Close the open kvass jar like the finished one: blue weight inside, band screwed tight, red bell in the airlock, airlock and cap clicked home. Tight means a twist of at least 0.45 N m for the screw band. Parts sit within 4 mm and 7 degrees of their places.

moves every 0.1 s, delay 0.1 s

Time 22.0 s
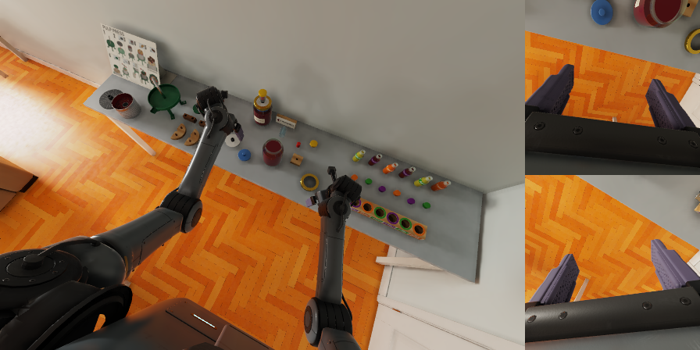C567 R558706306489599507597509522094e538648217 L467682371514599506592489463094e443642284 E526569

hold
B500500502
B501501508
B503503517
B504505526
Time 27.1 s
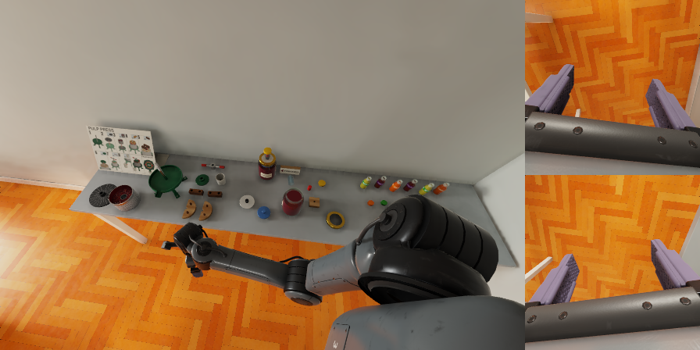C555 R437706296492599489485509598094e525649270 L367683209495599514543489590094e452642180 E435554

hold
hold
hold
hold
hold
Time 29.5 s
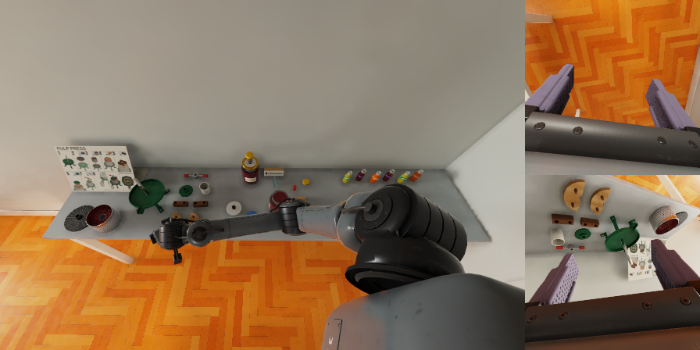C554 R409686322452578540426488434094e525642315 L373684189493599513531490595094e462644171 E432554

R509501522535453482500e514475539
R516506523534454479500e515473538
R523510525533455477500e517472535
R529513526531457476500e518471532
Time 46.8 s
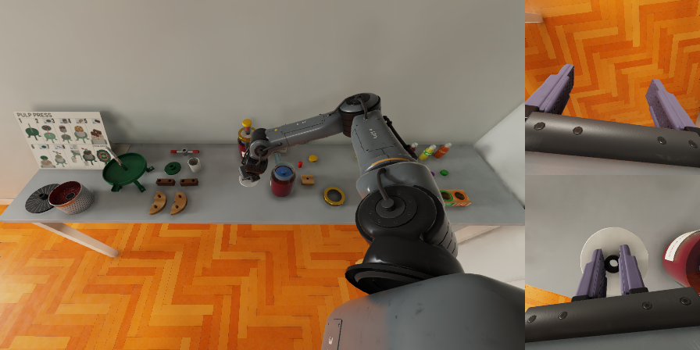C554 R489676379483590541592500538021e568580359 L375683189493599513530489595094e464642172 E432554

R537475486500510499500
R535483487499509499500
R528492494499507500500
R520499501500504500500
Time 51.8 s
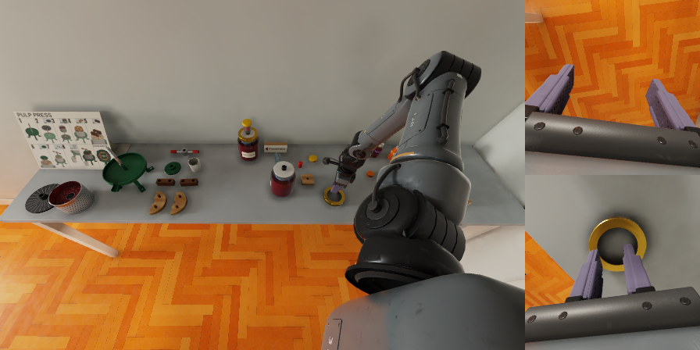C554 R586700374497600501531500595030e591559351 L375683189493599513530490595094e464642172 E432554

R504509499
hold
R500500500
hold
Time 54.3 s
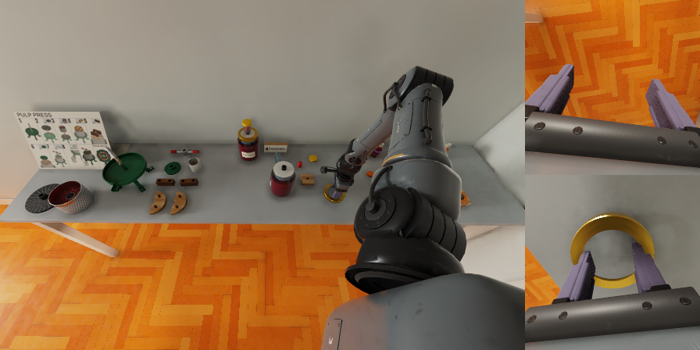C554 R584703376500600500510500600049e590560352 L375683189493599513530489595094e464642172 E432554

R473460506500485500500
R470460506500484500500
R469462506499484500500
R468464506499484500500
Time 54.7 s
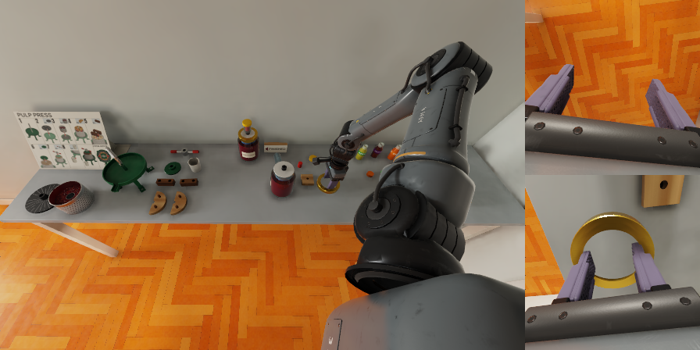C554 R576686379500600500487500599049e597550349 L378684192493599513531489595094e466644174 E432554

R466465507500484500500
R464467507500485500500
R462469507499485500500
R460471507499484500500
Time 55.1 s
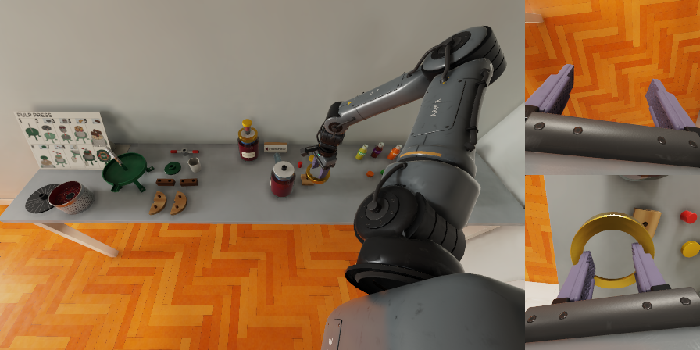C554 R562673382500600500466500594049e597546348 L378684192493599513531490595094e466644174 E432554

R459475508500484500500e494507506
R456480508500485500500
R454487509500485500500
R455498509500485500500
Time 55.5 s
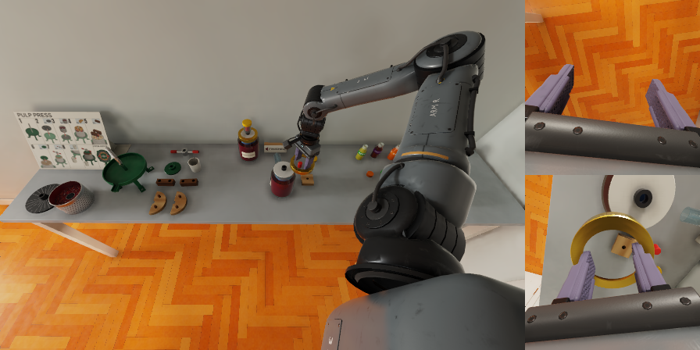C554 R543663386500600500445500583049e594548350 L378684192493599513531490595094e466644174 E432554

R460508507500486500500
R473514504500490500500
R487515503500493500500
R496509502
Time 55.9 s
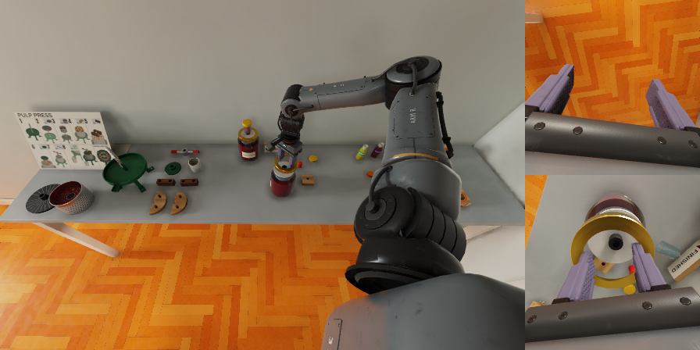C554 R529667388500600500430500572049e586561357 L378684192493599513531490595094e466644174 E432554

hold
R499500500
hold
hold
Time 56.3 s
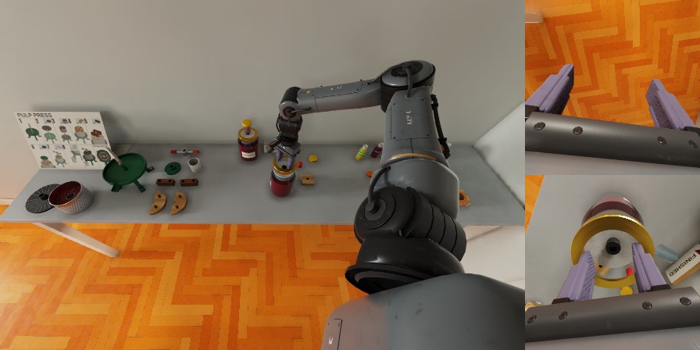C554 R528668389500600500429500570049e585564357 L378684192493599513531490595094e466644174 E432554

hold
R501505501
R500511501
R500515500
R500515500
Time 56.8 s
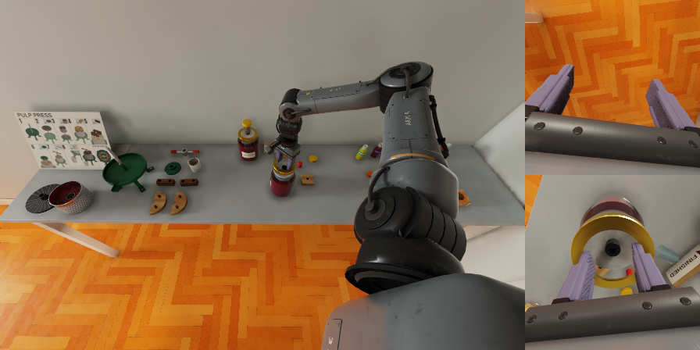C554 R528671389500600500429500570049e584566358 L378684192493599513531489595094e466644174 E432554

R500513500
R500509500
R501505500
hold
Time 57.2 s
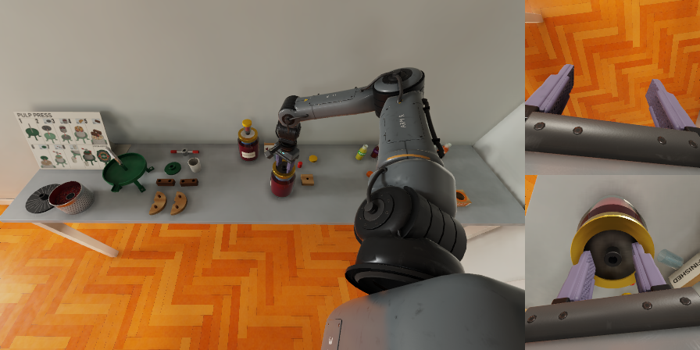C554 R528676389500600500429500570049e583568358 L378684192493599513531490595094e466644174 E432554

hold
R500501500
R500500500
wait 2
R500501500
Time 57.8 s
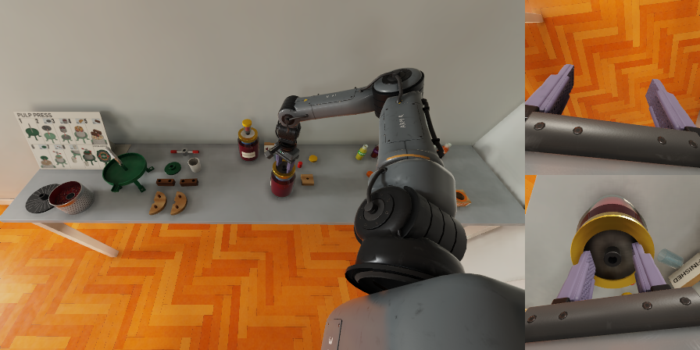C554 R528676389500600500429500571049e583568358 L378684192493599513531489595094e466644174 E432554

hold
R500502500
R500503500
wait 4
R500503499
hold
R499503499
hold
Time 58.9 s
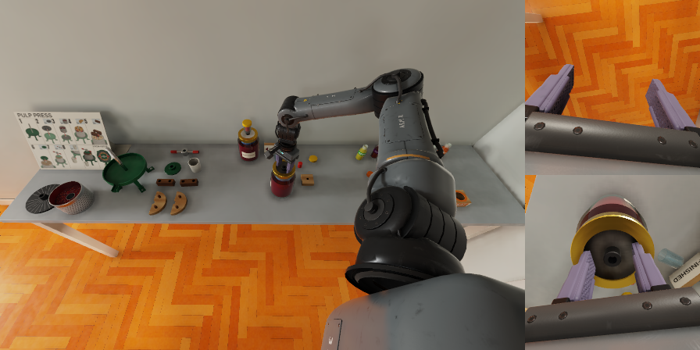C554 R528676389501600500429500571049e583569358 L378684192493599513531489595094e466644174 E432554

R499503500
R499503501
R500503501
R500503500
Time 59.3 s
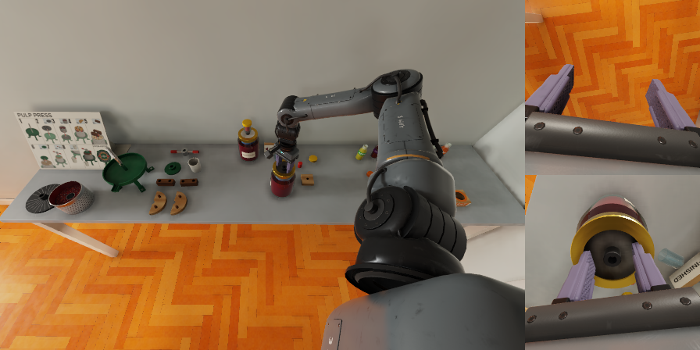C554 R528676389501600500429501571049e583569358 L378684192493599513531489595094e466644174 E432554

R501503500
R500501500
R499501501
R499502501
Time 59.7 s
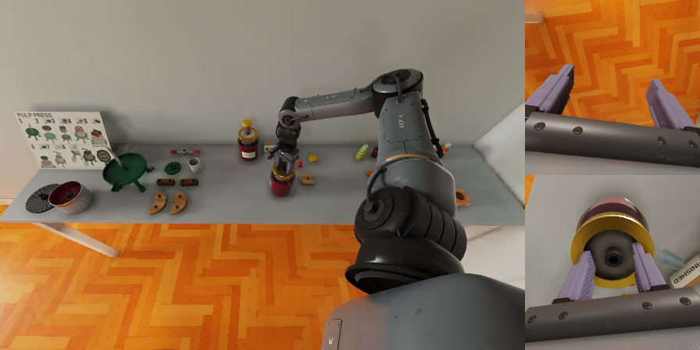C554 R528677389500600500429500571049e583569358 L378684192493599513531490595094e466644174 E432554

R499502500
R499503500
R499504500
hold
R500504499
R500503499
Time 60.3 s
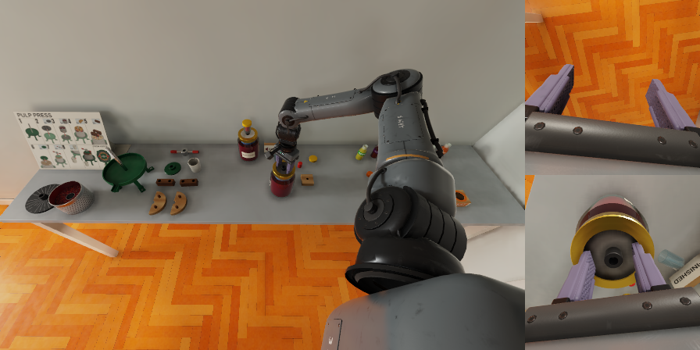C554 R528677389500600500429500570049e583569358 L378684192493599513531489595094e466644174 E432554

hold
hold
R500500499
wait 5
R500501499500504500500
R500501499500523500500
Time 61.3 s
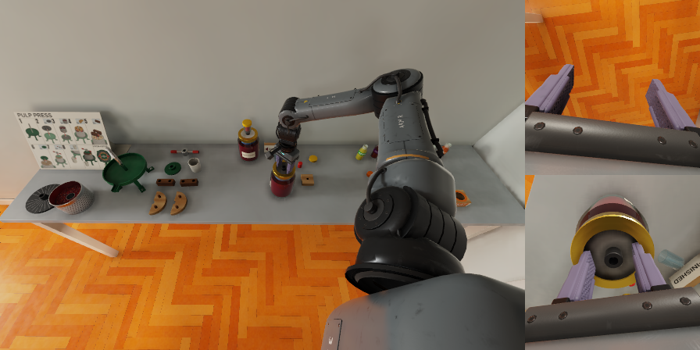C554 R528677389500600500430500571049e583569358 L378684192493599513531489595094e466644174 E432554

R500501499500543500500
R500501499500552500500
R500501500500553500500
R500501500500554500500
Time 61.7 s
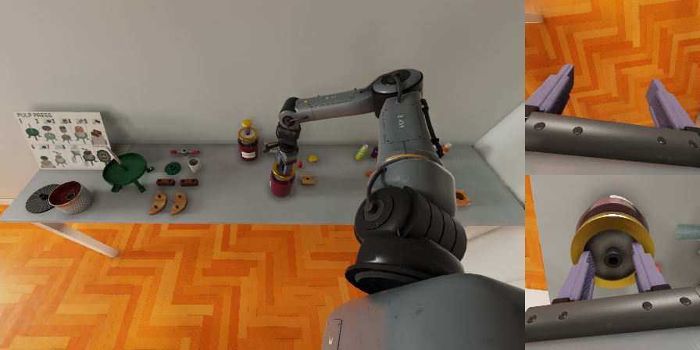C554 R528677389500600500485500599049e583569358 L378684192493599513531489595094e466644174 E432554

R500501500500554500500
R500501500500554500500
R500501500500554500500
R500501500500554500500
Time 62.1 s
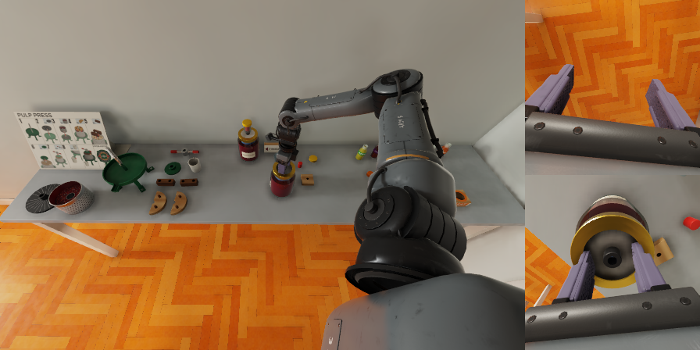C554 R528677389500600500554500584049e583569358 L378684192493599513531489595094e466644174 E432554

R500501500500554500500
R500501500500554501500
R500501500500554501500
R500501500500554500500
